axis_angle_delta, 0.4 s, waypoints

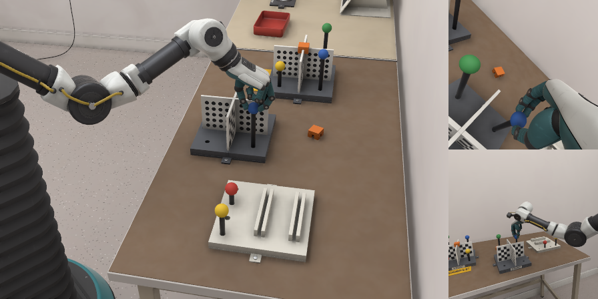R 602 -431 151, 0 0 -100, 76 -65 0, 20, tips 15 28 124, 23 64 125, 7 63 125, -10 36 62, -22 40 52. Base. Camera -172 -1318 901, 48 63 -60, 78 -62 -3

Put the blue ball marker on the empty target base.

position: 0.0 0.0 -0.1; rotation: -0.11 -0.94 0.33 0.1; gripper: 2.2; thumb: 0.0 -0.2 0.0; index: 0.0 0.2 0.0; middle: 0.0 0.2 0.0; ring: 0.0 0.1 0.0; little: 0.0 0.0 0.0
base: 0.0 0.0 0.0
